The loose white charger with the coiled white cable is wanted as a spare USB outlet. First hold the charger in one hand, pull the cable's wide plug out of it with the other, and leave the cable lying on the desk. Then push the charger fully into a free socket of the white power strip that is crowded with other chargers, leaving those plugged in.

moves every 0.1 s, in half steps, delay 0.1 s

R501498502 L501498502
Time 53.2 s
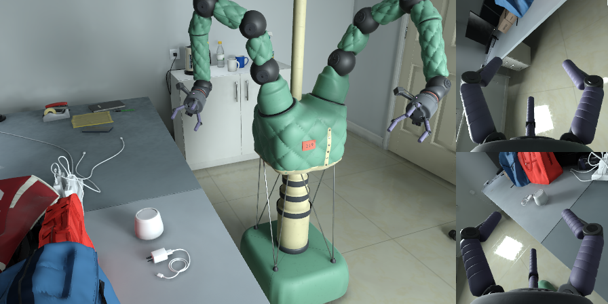C525 R455620585478528407403497523102e478518622 L636613523432538438449536578102e670521615

R501498497503498501500
R500498491505494502494
R501496477511488503500
R502498461518482504494
R505498444526474507500
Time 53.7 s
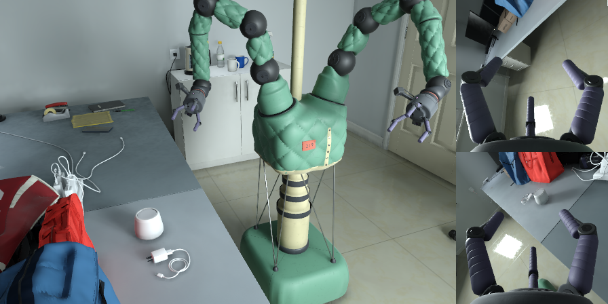C525 R455620583480530407402496520096e479517621 L636613523432538438449536578102e670521615

R505498432531470509494
R506500425535466511500
R505500419538466512493
R504504412539466514500
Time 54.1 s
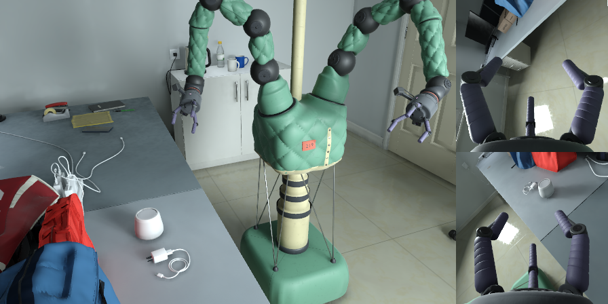C525 R456620573492543410401490504084e485511614 L636613523432538438449536578102e670521615

R504506408538468516491
R503508402538470521500
R504512394537472524489
R502516386538474525500
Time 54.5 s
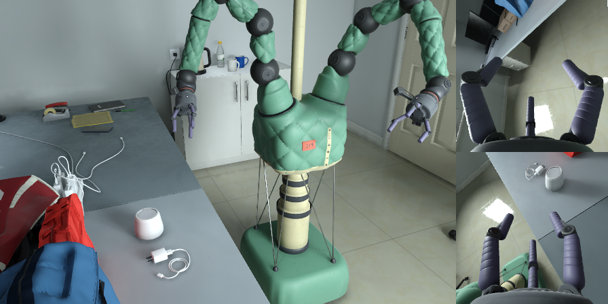C525 R457622559503561420403484484069e492506609 L636613523432538438449536578102e670521615

R502520377537478528488
R501526371536482531500
R500532365534486534488
R501540362533490537500
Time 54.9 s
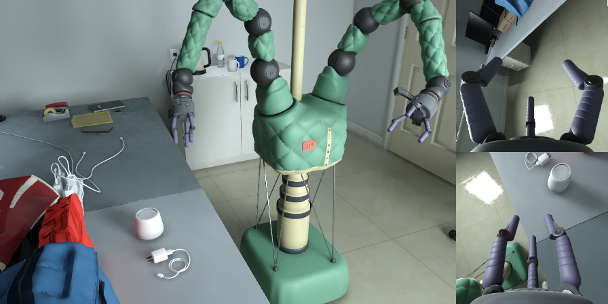C525 R457625540503576435409475467049e494505605 L636613523432538438449536578102e670521615

R500544360529496539493
R500550360526500541500
R498552361522504543500
R499556363517508545500
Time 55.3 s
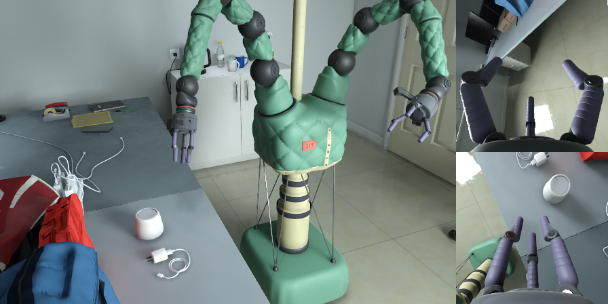C525 R456632519489585449416464458035e490509594 L636613523432538438449536578102e670521615

R501560367513510547500
R500564369510514549500
R499566372505516549497
R499568377499518550500
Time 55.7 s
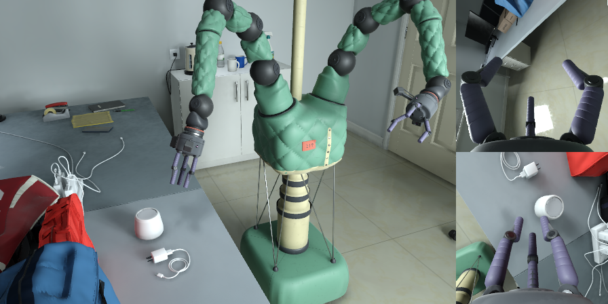C525 R456642497467584457425449458035e490523577 L636613523432538438449536578102e670521615

R499568381494518550500
R500566392491518548500
R500562403489518544500
R500554421488516538500
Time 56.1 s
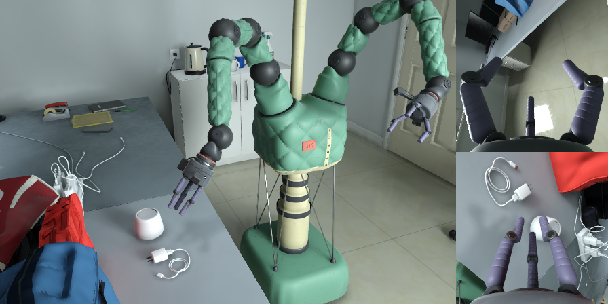C525 R455652478442572461437431465032e495542559 L636613523432538438449536578102e670521615

R500542444490512528500
R500528466494508519500
hold
hold
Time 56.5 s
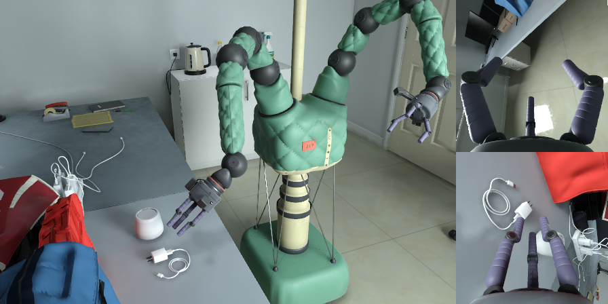C525 R455659467428559463447419473032e500558548 L636613523432538438449536578102e670521615

R501500502498500501500
hold
hold
R499498503
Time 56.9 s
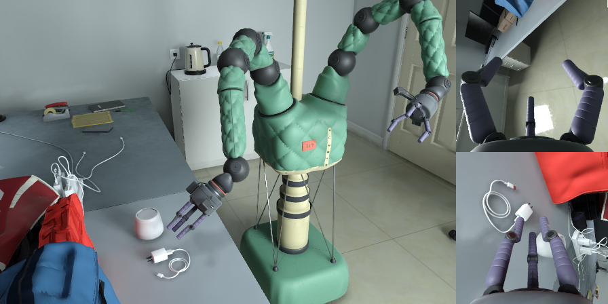C525 R455660466427557463449418474032e501560547 L636613523432538438449536578102e670521615

R498504501
R493514499
R487532496
R481546494
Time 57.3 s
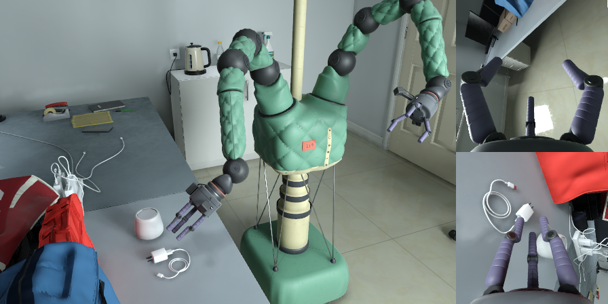C525 R455662466427557463449418474032e501561547 L636613523432538438449536578102e670521615

R478556491
R478556491
R483548493
R487538496
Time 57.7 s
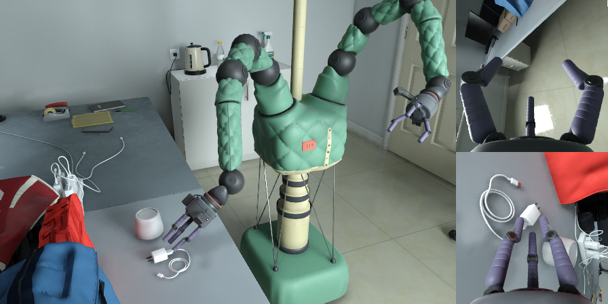C525 R451671464427558463449418474032e499569545 L636613523432538438449536578102e670521615

R492526497 L502496504
R496516500
hold
hold
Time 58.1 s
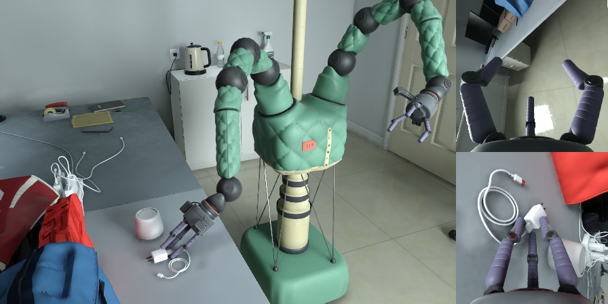C525 R450675463427557463449418474031e499574544 L636613523432538438449536578102e670521615

hold
R501500502500500500469
hold
hold
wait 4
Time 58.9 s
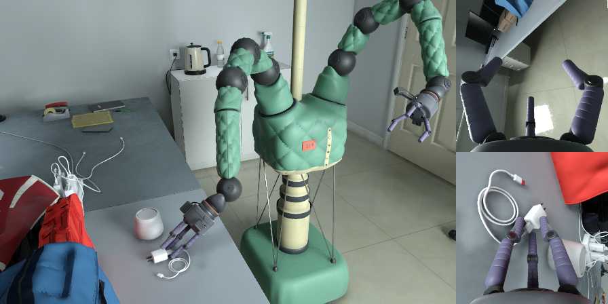C525 R450675463427557463449418475031e499575544 L636613523432538438449536578102e670521615

hold
hold
hold
hold
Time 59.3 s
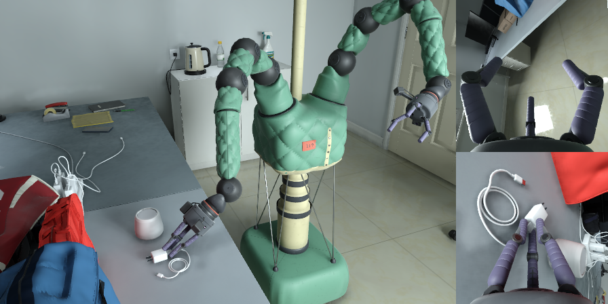C525 R450676463427557463449418475018e499575544 L636613523432538438449536578102e670521615

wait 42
R502490504501500497500 L492500502498502496500
R505480506503500494500 L482502500498506492500
R510466506506496490500 L463506499498514483500
R513452507509492486500 L448510495499520476500
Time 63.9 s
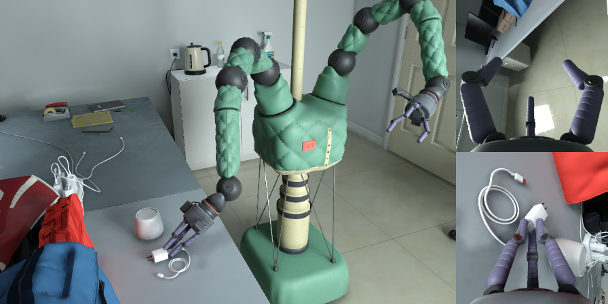C525 R450675464428559463447419474018e499574544 L634614523432540439451537579102e669521615

R515448508510482484500 L432514495499526467500
R516452510511474483500 L422518493497530463500
R516460510510464484500 L417520491495532460500
R518466509510458484500 L416520490493532461500
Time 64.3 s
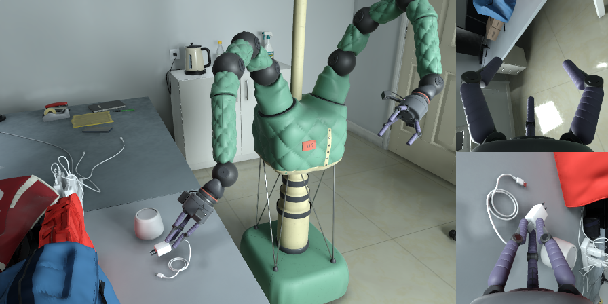C525 R452668464437566460444425464018e497564547 L624616522431551448469545584102e665519612

R518470509510454484500 L416518490492532459500
R519472510510452484500 L416518490490532460500
R519474510508450485500 L417518491488532459500
R519476510508450485500 L417520491486532460500
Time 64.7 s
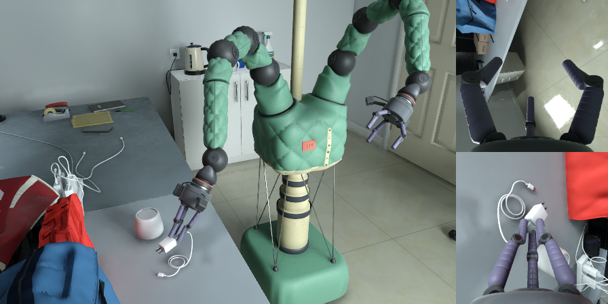C525 R455664465454574451449432447018e493554552 L611620520436563457495552585102e658518607

R519478510508450485500 L416518490484532461500
R519478510509452486500 L416518490482532462500
R519478510509452486500 L415518488481532463500
R520478512509452486500 L415516488479532464500
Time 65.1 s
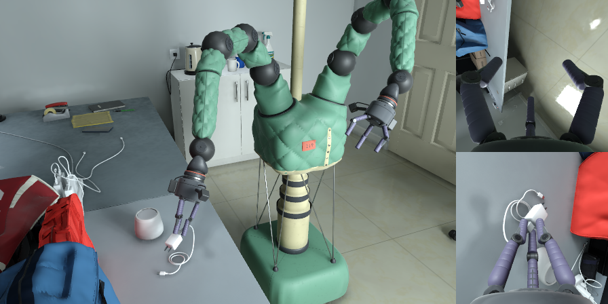C525 R458661466473579444460438432018e488548557 L597623518443573462521557579102e649517601

R520478512508450485500 L415518488477532465500
R520478512508450485500 L415516488475532465500
R521482514508450485500 L412518487474532466500
R520484517510452484500 L412516487472532467500
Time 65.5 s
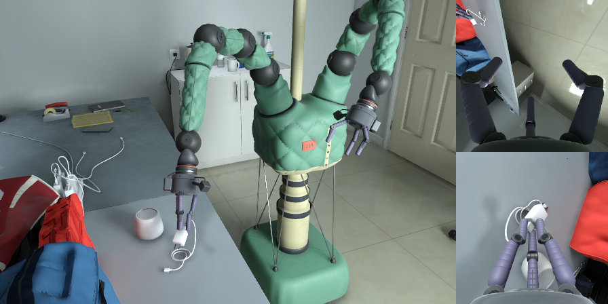C525 R460658467495582444475444421017e482542557 L584626515452579462545559567102e639517596

R518486518511452486500 L409518486470532468500
R517484516511452486500 L409518486469532471500
R518486518509450486500 L407516485467532472500
R517484516509450486500 L405516486466532473500
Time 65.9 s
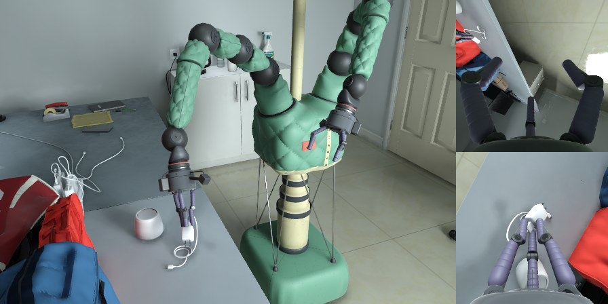C525 R463657469515585449492450414017e478542557 L570630513458581458566559548102e628518592

R519486515508450485500 L402516485465530475500
R517486516508452485500 L402518485464530478500
R517486516508452485500 L400518484463530481500
R517488516509452486500 L397516484461532482500
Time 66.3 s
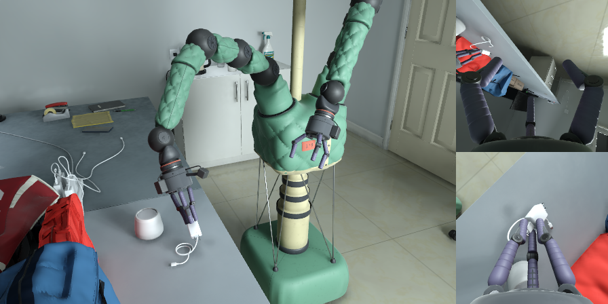C525 R466655471534585460512454412017e476546556 L555633510462578450579555525102e616521588

R519488515509450486500 L395518484460532484500
R517490516511450486500 L392518484459532485500
R517492516511450486500 L390518483457532491500
R517492516511452486500 L388518484456530493500
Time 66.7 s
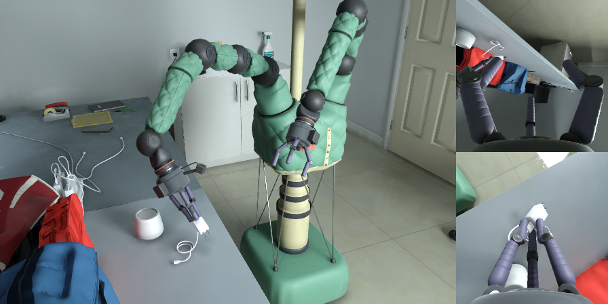C525 R468654473549584475532457416017e475553553 L539637507459570441587550500102e605528587

R517492516509454486500 L385518483455530496500
R515492515507458487500 L385518483456530498500
R512492514505466488500 L388520479458528501500
R510494511504476491500 L391522473462526504485
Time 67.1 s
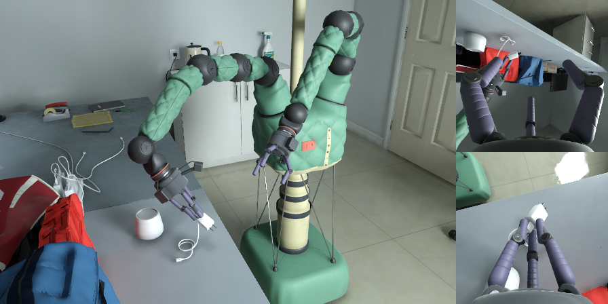C525 R471654475559581492548458423017e475564549 L521640503451557434586544475102e594538585

R506494508 L399528462471520504500
L409534450477516503468
R503494505 L418540437
R503496505500498500500 L427546429494504501460
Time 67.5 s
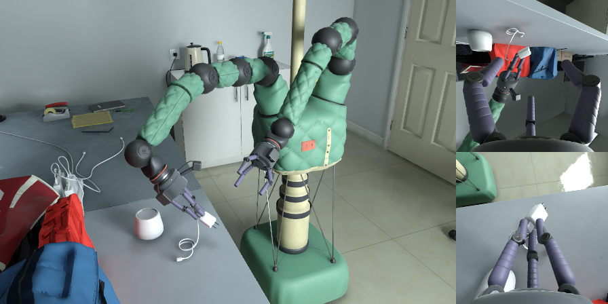C525 R471653476561579498553457427017e476571547 L505645497443545431582540459093e584551581

L435544426498502501468
L442542431498500501486
L455532444
R502494504 L469522462
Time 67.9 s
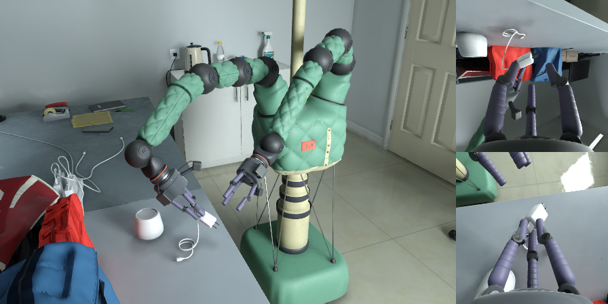C525 R471653476561579499553457427017e476571547 L494652486442544431581539456052e576567577

L484510477
hold
hold
L503498501
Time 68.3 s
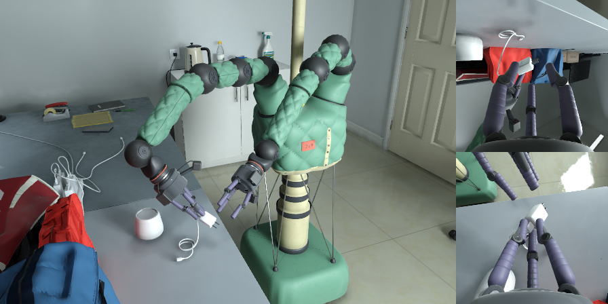C525 R471653476561579499553457427017e476571547 L491655482442543431581539457052e573574575

hold
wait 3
R503492505 L502494504
R505492506 L502492504
hold
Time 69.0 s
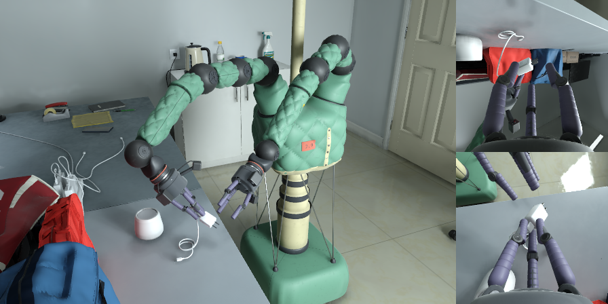C525 R471653476561579499553457427017e476571547 L491655481442544431581539457052e573575575

hold
R503494505
hold
hold
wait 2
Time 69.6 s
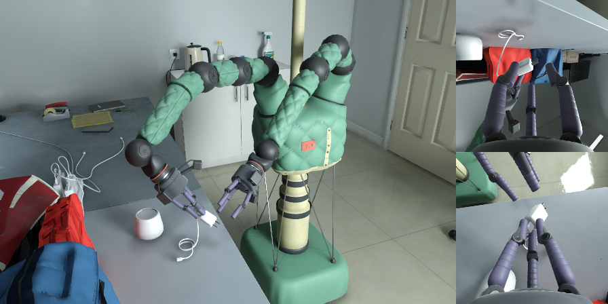C525 R472653476561579499553457427017e476570547 L491654482442544431581539457052e573574575

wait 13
L499498498
L494500492500500500493
L486506482500502500500
L479510473499502498492
L475514468
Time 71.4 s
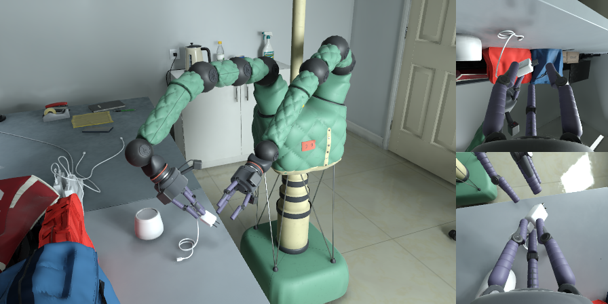C525 R472653476561579499553457427017e476570547 L490655480442544431581539457052e573576575

L474516466499502498500
L475514470
L478512475
L484508481
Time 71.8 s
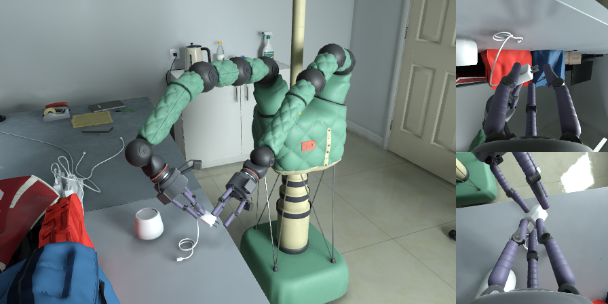C525 R472653476561579499553457427017e476569547 L485658475442544432581539456044e570586574

L490504489
L495500496
hold
hold
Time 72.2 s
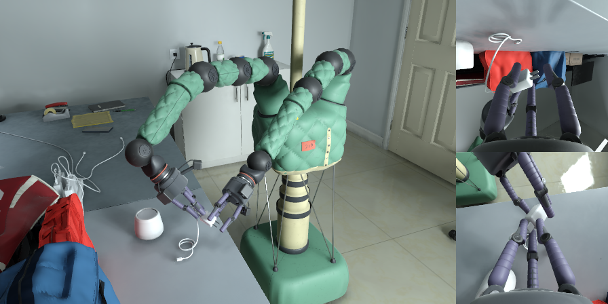C525 R472653476561579499553457427017e476569547 L483660472442544432581539456044e568592574

L502496504498500501460
L503496505498500501460
L503496505500500500460
L503494505500500500500
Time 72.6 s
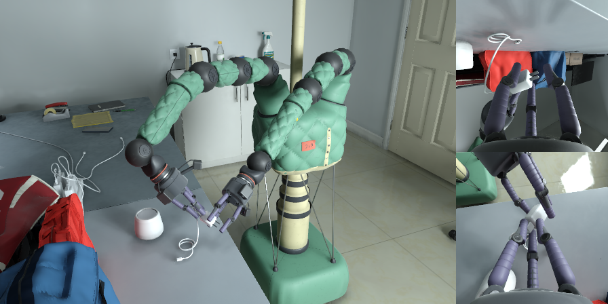C525 R472653476561579499553457427017e476569547 L483660471441544432581538455044e568593574

L502494504500500500460
L503494505500500500471
hold
hold
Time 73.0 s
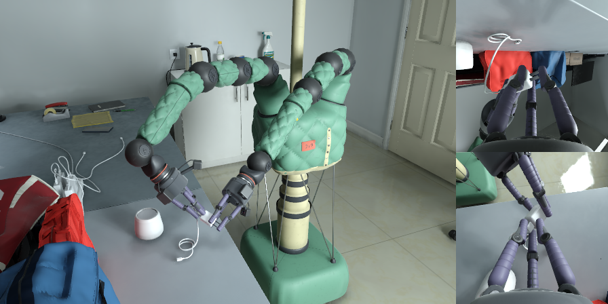C525 R472653476562579499553457427017e476569547 L483660471441544432581539455025e568593574

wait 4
R498494505
R495492507
R486488512
R477484516
R468480521 L504496503
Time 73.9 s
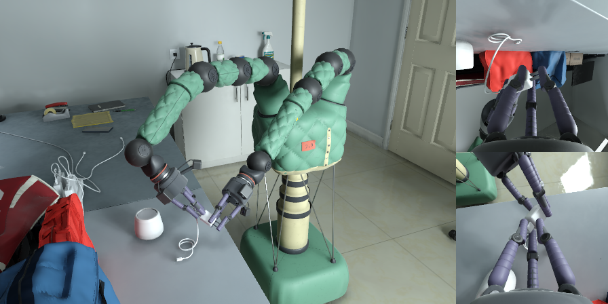C525 R471653477562579499553457427017e476569547 L483660472441544432581538455025e568592574

R461476525
R456476527499500503500
R453476531498500505500
R457488531492500506500
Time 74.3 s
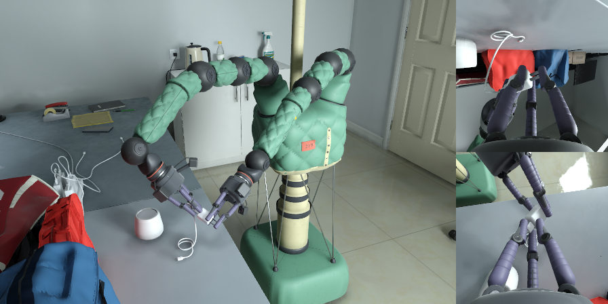C525 R469652478563578498552456427017e474569548 L481659473440543433580538454025e567592574

R482506525482500505500
R504532521471502506500
R513548520463504508500
R520558521457506509500
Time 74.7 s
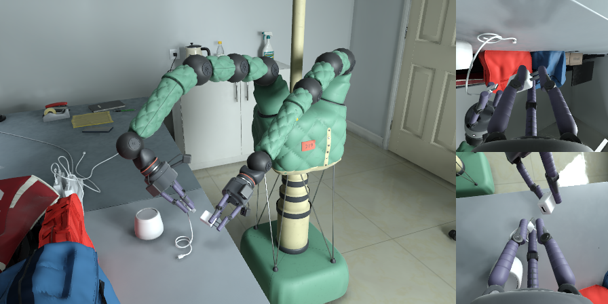C525 R464652482561579492553452430017e472564552 L483660471441544432581539455025e568593574

R522564520454506510500
R522564520454506510500
R520564521456506511500
R518560518464504509500
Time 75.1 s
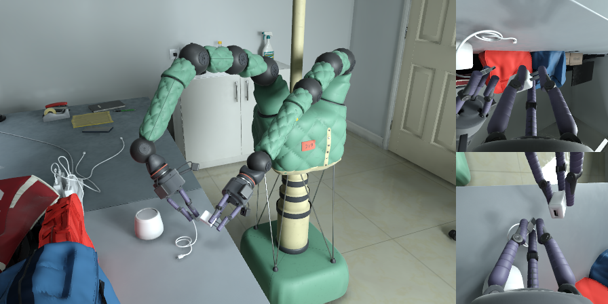C525 R466662485557577472554439442017e469557557 L483660471441544432581539455025e568593574

R515556515471504508500
R510546511
R506538508488502504500
R503526505
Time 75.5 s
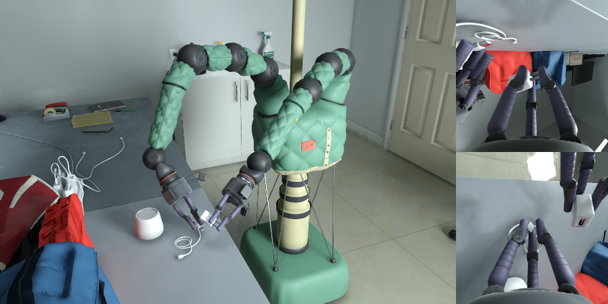C525 R469671487553574458556432452017e468558560 L483660471441544432581538455025e568593574

R502518504498500501515
R501508502
hold
hold
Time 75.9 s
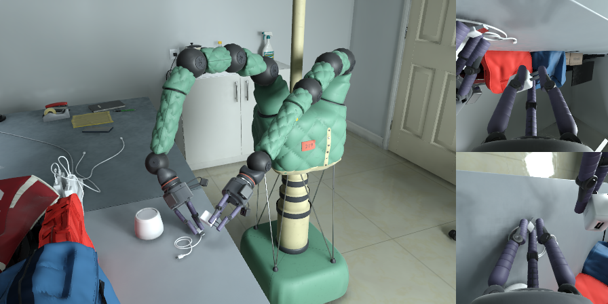C525 R469675487552573456556432453018e467561559 L483660471441544432581538455025e568593574

hold
hold
hold
hold
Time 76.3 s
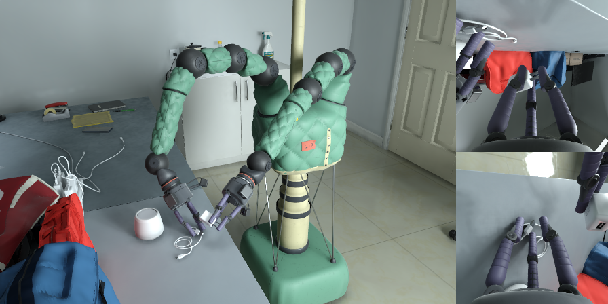C525 R469676487552573456556432453032e467561559 L483660471441544432581539455025e568593574

hold
hold
R500490504
R498482505502502499513
R495466507506504495500
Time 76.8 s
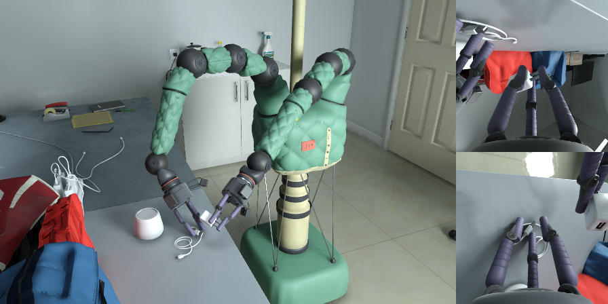C525 R469675487552573456556432453032e467561559 L483660471441544432581539455025e568593574

R492450506512506492514
R488440504518510486500 L502494508503496505500
R487436500523514484500 L502496508506494508500
R486436494530518480500 L501494511512490514500
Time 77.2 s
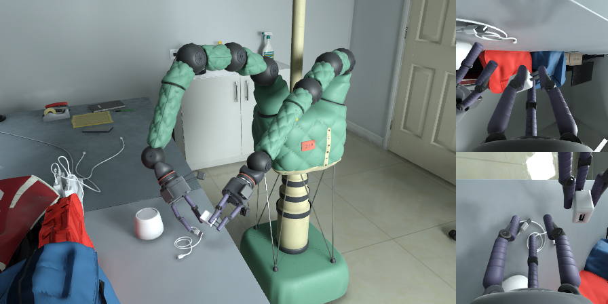C525 R468669487554573459551433447046e467557560 L483660472442544432581540456025e568593574

R486438489535520475500 L499494512516488519500
R488440486538522474500 L498494514519484524500
R488442486538522474500 L499496516522484525500
R494444483538522474500 L498496514522484525500
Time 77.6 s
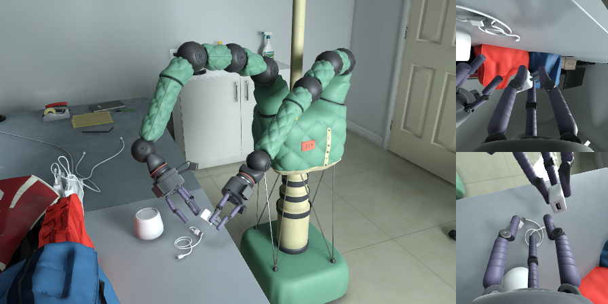C525 R465660486559573466536438430046e468556560 L483660473442544432579551466025e568592574

R498448483538522474500 L500494513518484522500
R504450482538522474500 L499496512515488517500
R507454483537522472500 L500496509511490512500
R510456484536520474500 L501496506
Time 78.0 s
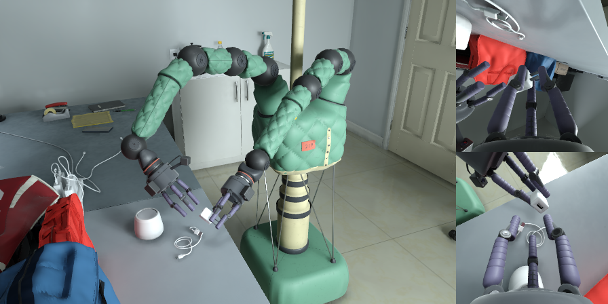C525 R465652482566571473519450415046e468558558 L482660474442544431575562477025e568590575

R511460486533520476500 L502494504503498505500
R510466488527516482500 L502496504
R507474492519512485500
L502496504500500500500
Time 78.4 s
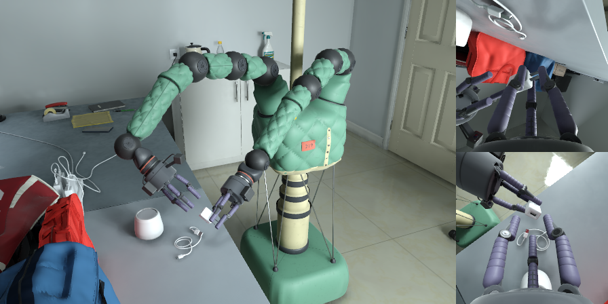C525 R466647480572566478505465407046e469563555 L482660475442544431573565480025e568590575

hold
hold
hold
hold
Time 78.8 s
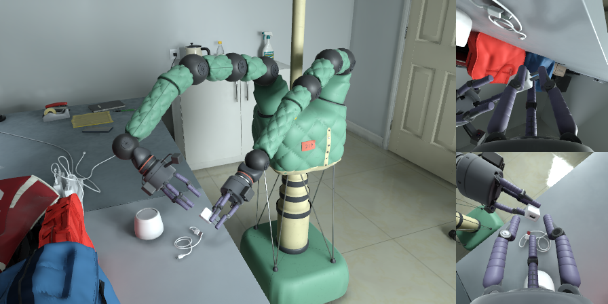C525 R466646479573565479502468405046e469565555 L482660475442544432573565480025e567590575

R502496504500500500500
hold
L503494505
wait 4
R505498502
R512504501
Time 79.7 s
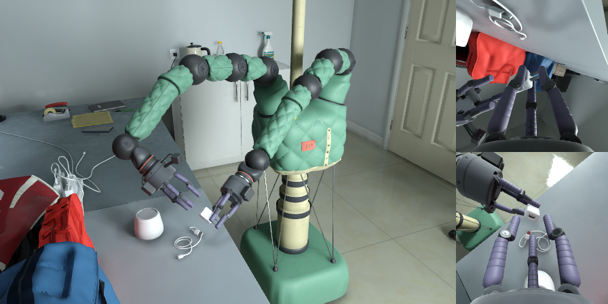C525 R466646479573565479502468405046e469565554 L482660475442544432573565480025e567590575

R521512498 L504494503
R528518497
R534524496
R535524498
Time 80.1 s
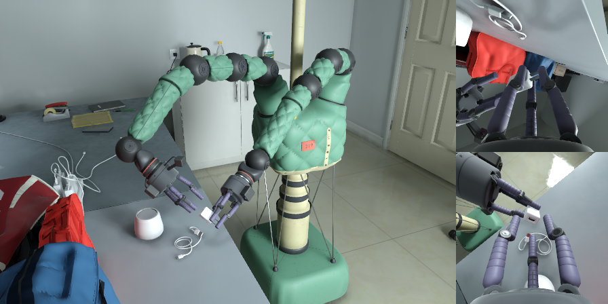C525 R469648478573565479502468405046e469565554 L482660475442544431573565480025e568590575

R532522497
R528518497
R521512498
R515508499500498500500
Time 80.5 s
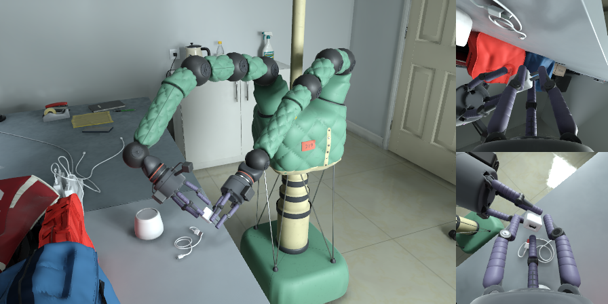C525 R473652478573565479502468405046e471566553 L482660475442544432573565480025e568589575

hold
hold
hold
R502496504500500500460
R502496504500500500460
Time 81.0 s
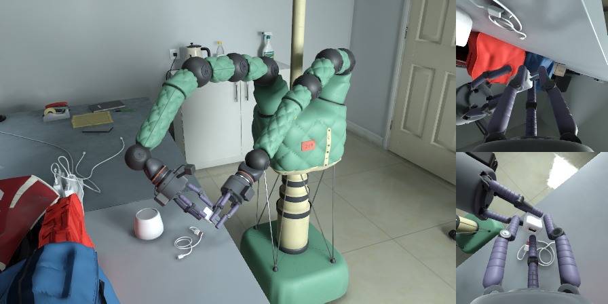C525 R474653477573565480503468405046e471566552 L482660475442544432573565480025e568590575

R502496504500500500460
hold
R502496504500500500465
hold
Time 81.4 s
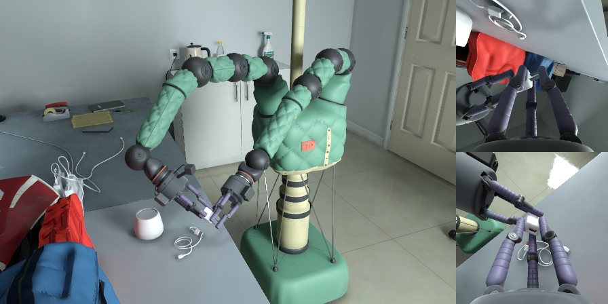C525 R475653477574565480503468405027e471566552 L482660475442544432574565480025e568590575

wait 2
L502494504500500500523
hold
R502496504
hold
